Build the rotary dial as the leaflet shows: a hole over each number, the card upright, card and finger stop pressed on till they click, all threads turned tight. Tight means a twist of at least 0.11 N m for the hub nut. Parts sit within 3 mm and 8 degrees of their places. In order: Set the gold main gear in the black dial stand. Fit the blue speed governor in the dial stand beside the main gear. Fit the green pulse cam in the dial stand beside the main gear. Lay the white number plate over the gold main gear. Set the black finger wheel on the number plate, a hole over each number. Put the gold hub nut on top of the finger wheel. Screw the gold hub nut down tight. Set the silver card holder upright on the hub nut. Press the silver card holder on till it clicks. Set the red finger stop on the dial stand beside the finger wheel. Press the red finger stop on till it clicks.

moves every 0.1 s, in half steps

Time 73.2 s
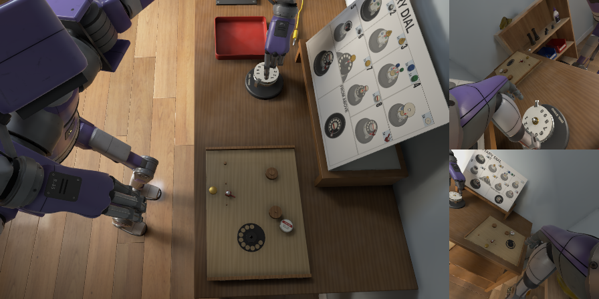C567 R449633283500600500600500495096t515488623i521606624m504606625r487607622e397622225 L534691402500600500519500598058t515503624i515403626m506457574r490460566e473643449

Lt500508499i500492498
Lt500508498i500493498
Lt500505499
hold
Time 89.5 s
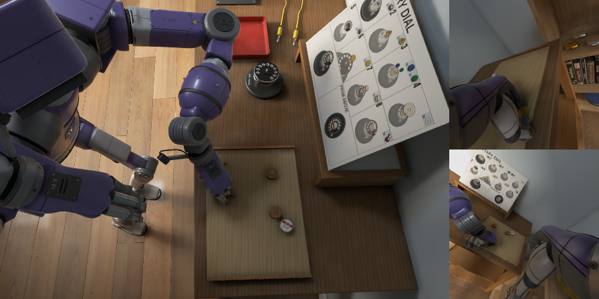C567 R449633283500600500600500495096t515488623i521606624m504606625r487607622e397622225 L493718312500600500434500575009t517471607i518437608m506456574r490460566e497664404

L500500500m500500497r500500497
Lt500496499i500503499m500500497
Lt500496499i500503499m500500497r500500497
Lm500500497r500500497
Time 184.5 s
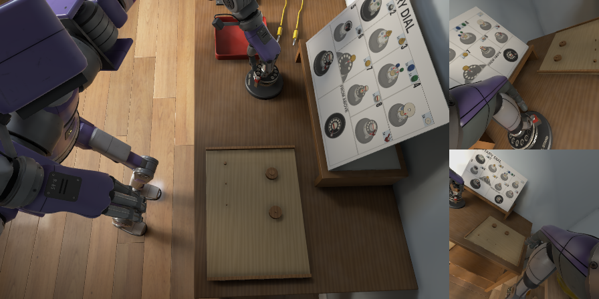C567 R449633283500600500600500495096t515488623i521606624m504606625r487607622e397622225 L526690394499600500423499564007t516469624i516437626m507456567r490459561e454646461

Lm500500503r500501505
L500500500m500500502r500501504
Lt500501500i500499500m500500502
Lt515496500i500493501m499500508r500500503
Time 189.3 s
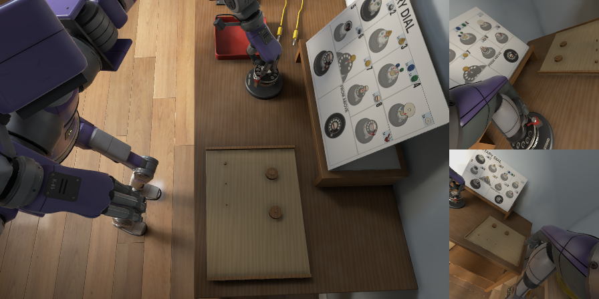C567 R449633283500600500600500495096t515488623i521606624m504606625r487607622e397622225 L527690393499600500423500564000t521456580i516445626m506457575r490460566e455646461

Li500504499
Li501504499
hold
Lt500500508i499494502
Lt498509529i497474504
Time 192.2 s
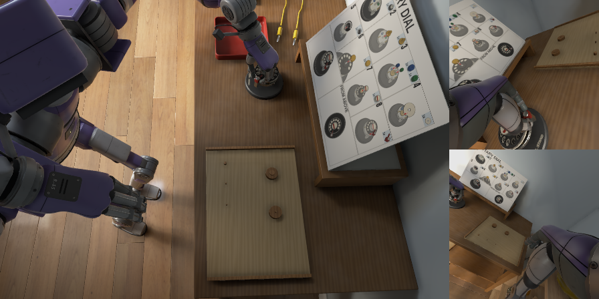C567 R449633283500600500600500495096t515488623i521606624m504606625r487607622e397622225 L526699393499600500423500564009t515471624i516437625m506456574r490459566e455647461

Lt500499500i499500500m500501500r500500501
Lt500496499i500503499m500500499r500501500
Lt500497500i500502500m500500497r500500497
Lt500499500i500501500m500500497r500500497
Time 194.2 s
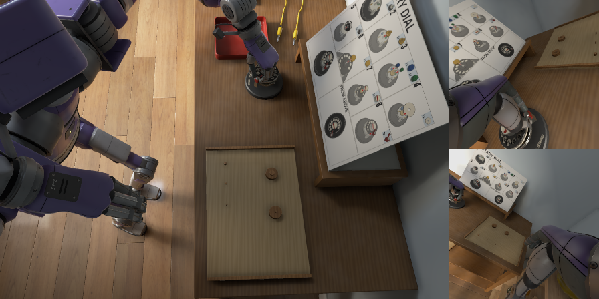C567 R449633283500600500600500495096t515488623i521606624m504606625r487607622e397622225 L526698393499600500423500564005t515468624i516440625m506456569r490459561e455647461

Lt500503500i499497500
Lt500503500i499496500
Lt500503500i499496500m500500502r500501502
Lt500503500i500497500r500501503
Li500498500m500500502r500501504
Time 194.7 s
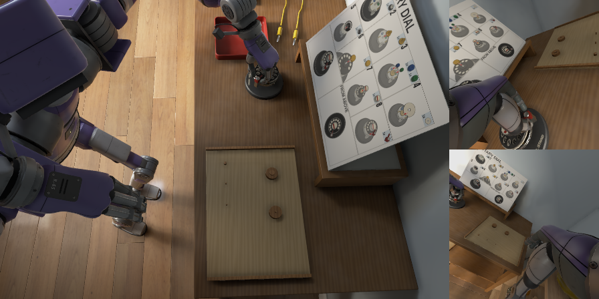C567 R449633283500600500600500495096t515488623i521606624m504606625r487607622e397622225 L526698393499600500423499564010t515471624i515435625m506456571r490460563e455647461

L500496500m500500502
L500476500m500500502
L497452503m500500502r500500501
L485432514
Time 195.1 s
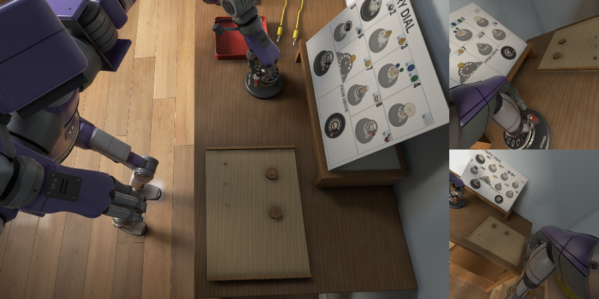C567 R449633283500600500600500495096t515488623i521606624m504606625r487607622e397622225 L526693394499600500423500564012t515472624i515434625m507457573r490460566e454647461

L469424526
L455432537
L448448543
L455462537
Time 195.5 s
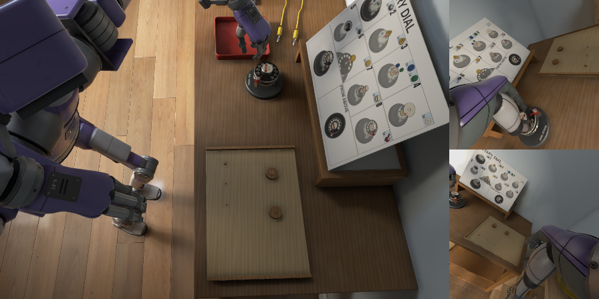C567 R449633283500600500600500495096t515488623i521606624m504606625r487607622e397622225 L518679400500600500423500564012t515472624i515434625m507457574r490460566e445648465

L469474526
L485486514
hold
hold
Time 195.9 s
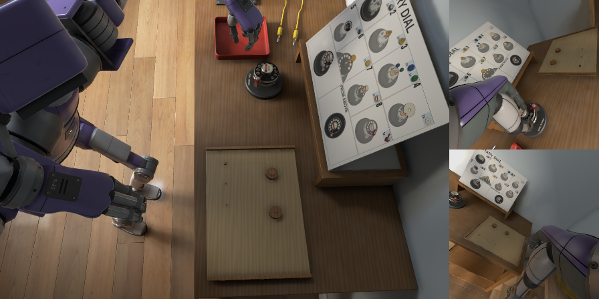C567 R449633283500600500600500495096t515488623i521606624m504606625r487607622e397622225 L513674405499600500423500564012t515472624i515434625m507457574r490460566e441650466

L500502500
hold
hold
hold
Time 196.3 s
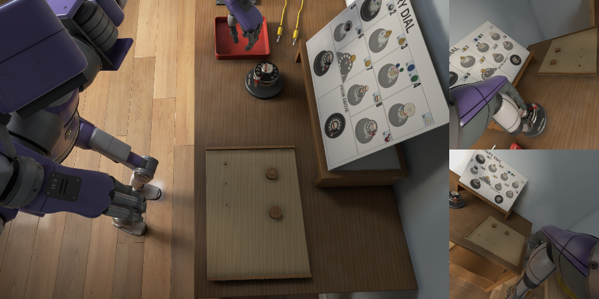C567 R449633283500600500600500495096t515488623i521606624m504606625r487607622e397622225 L513675405499600500423499564012t515472624i515434625m507457574r490460566e441650466

hold
hold
hold
hold
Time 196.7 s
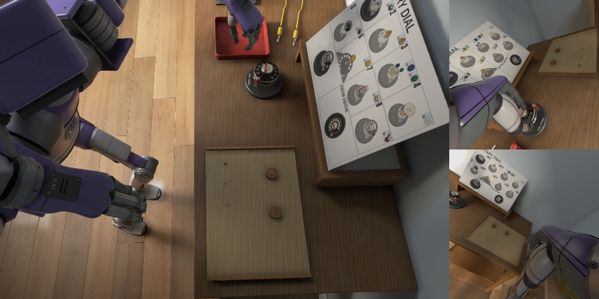C567 R449633283500600500600500495096t515488623i521606624m504606625r487607622e397622225 L513675405499600500423499564012t515472624i515434625m507457574r490460566e441650466

done
